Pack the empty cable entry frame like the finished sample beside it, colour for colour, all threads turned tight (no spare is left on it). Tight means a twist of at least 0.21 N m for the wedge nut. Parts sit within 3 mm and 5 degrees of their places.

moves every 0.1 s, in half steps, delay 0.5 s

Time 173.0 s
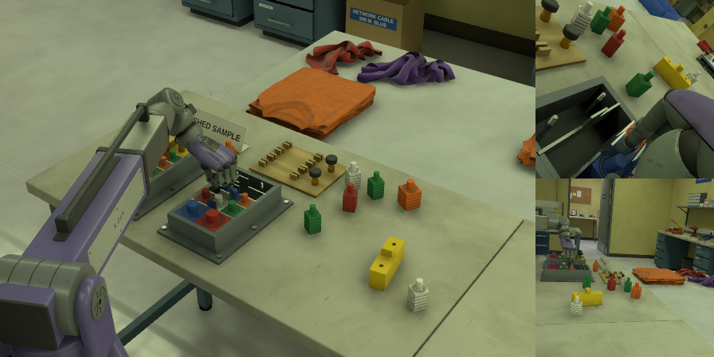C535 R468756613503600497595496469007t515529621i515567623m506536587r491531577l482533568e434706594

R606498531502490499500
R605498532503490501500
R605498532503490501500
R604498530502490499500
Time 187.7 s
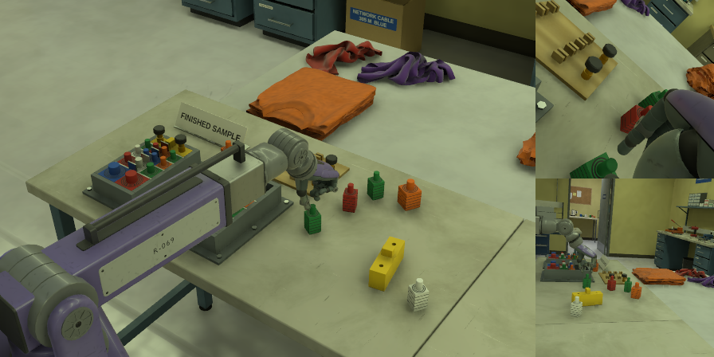C535 R518756594500600500559500581008t515528622i516566623m506536587r491531578l482532570e488705551

Rt500503500i500499500
Rt500504500i500498500
Rt500504500i500497500
Rt500504500i500496499
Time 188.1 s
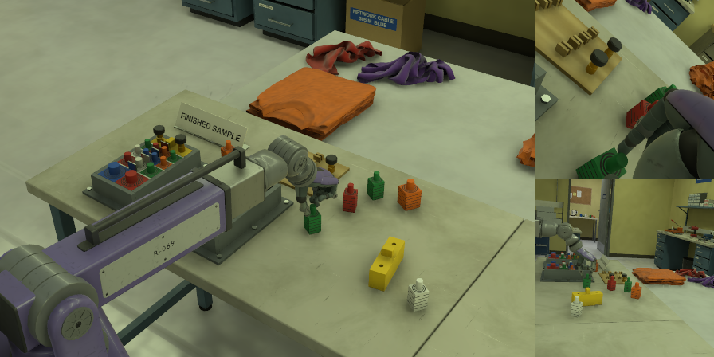C535 R518760594500600500559500581008t515528622i516566623m506536587r491531578l482532570e488708551

Rt500504500i501496499
hold
Rt500503500i500502500
Rt500500499i499506501
Rt500504498i499501500m500499498r500499498l501500499
Rt500507497i500496499m500498496r501499496l502499496
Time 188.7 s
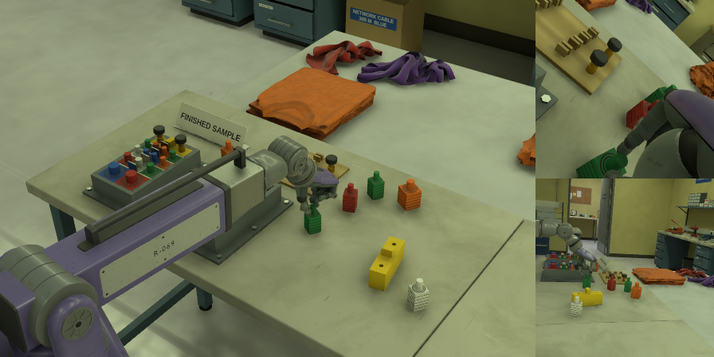C535 R518760594500600500559500581002t515533622i516564622m506536587r491531578l482532570e488708551

Ri501494499m500498496
Rm500498496r500499496l502499496
R499490498m500498496r500499496l501499496
R499476498t501504499m501498496r500499496l501499496
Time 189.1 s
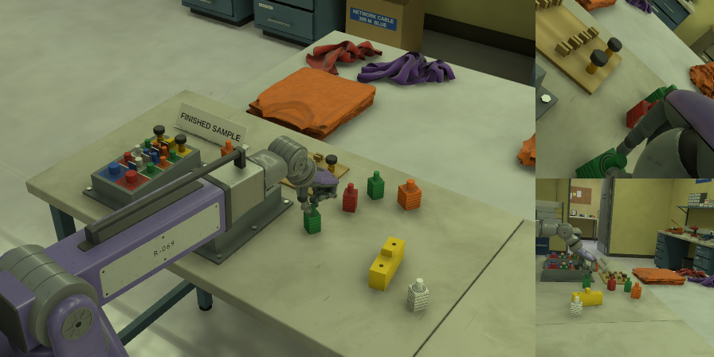C535 R518760594500600500559500581000t515535622i516564622m506536587r491531578l482532570e488708551

R499456498503496501500m501499496r500499496l501499496
R497432499503484501500m500499496r500499496l501500496
R484418504500474500500m500499496r500499496
R464414513500468500500t501505498m500499496r500499496l500500498
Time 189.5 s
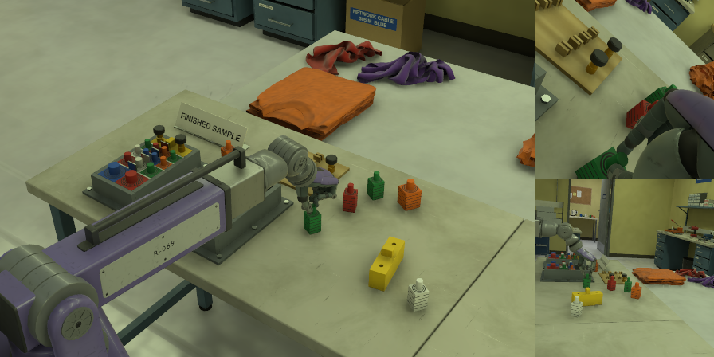C535 R518760594500600500559500581000t515538620i516564622m506534583r492530575l483531566e488708551

R440432523500466500500m500499496r500499496l500500498
R423458532500466500500m500500496r500500496
R411480537501466502500t501504499l500501499
R406492539501466502500m500500497r500500497
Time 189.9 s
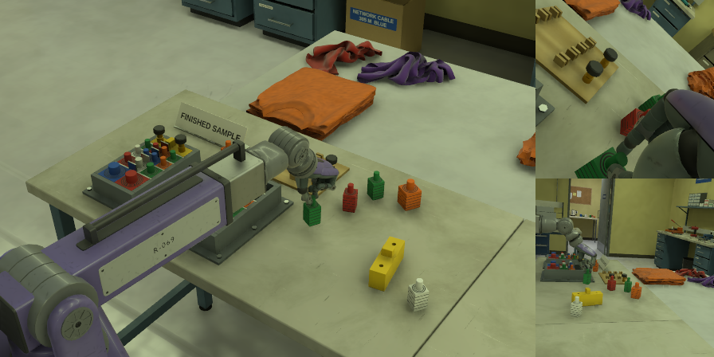C535 R518752594500600500556500583000t515538620i516564622m507533578r492529571l484530561e489702550

R410502538501468502500m500500497r500500497
R419512534501474502500i500495499
R441522525501482502500m500501499r500501498
R466528512
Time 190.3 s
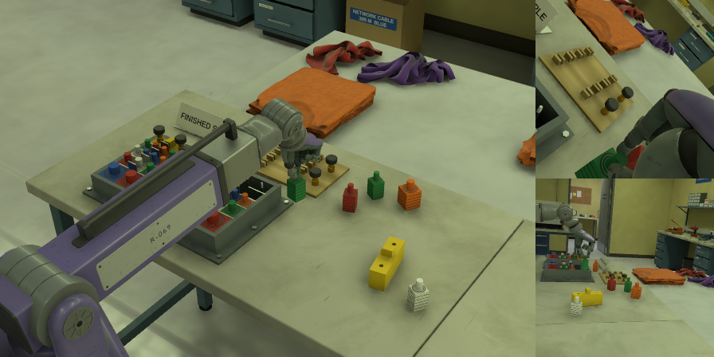C535 R507738599500600500535500594000t516539620i516564622m507532573r492528567l483530558e485691553

R488524503
hold
hold
R501498497
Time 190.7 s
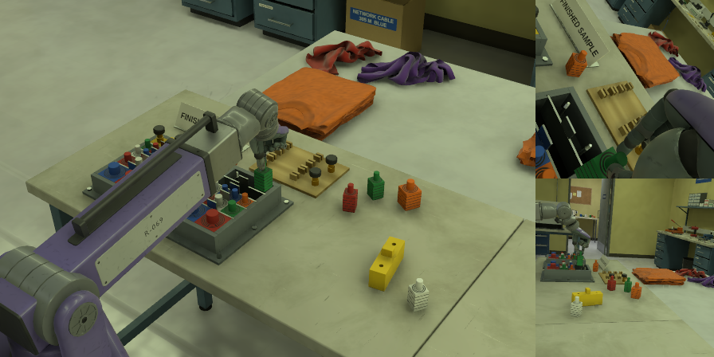C535 R490739607500600500514500599000t516538621i516564622m507532570r492528565l483531557e475691559

hold
hold
R501498497502502499500
R501500497504504498500t500505498
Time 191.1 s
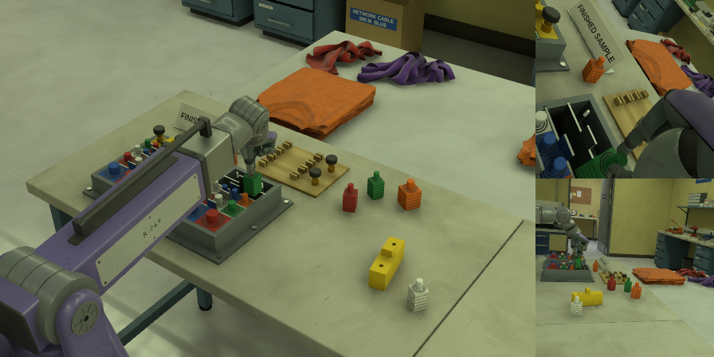C535 R485743609500600500510500599000t516538621i516564622m507533570r492529564l483531557e472695560

R501500497
R501502497
R501504497502500499500
R501508497
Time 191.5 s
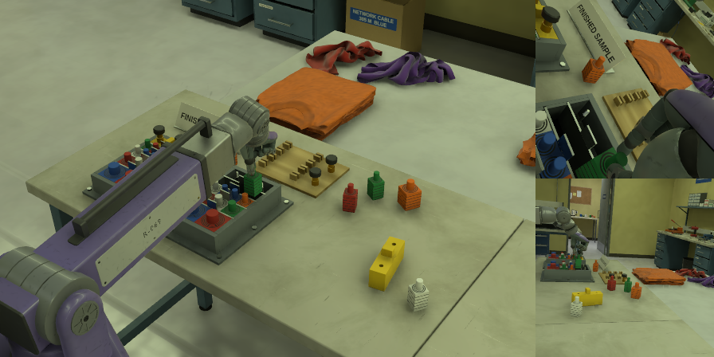C535 R485743609499600500510500599000t516538621i516564622m507533570r492529564l483531557e472695560

R499508498
R499510498
R499510498
R501510497
